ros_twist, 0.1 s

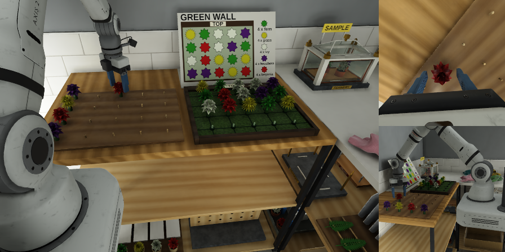R 620 -50 57, 0 0 -100, -68 -74 0, 68. Base. Camera -199 -246 499, 78 -7 -62, -8 -100 2

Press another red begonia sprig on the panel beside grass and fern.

twist: {linear: {x: -0.002, y: 0.000, z: -0.030}, angular: {x: 0.00, y: 0.00, z: 0.00}}
gripper: {position: 0.060}
cmd_vel: {linear: {x: 0.000, y: 0.000}, angular: {z: 0.00}}
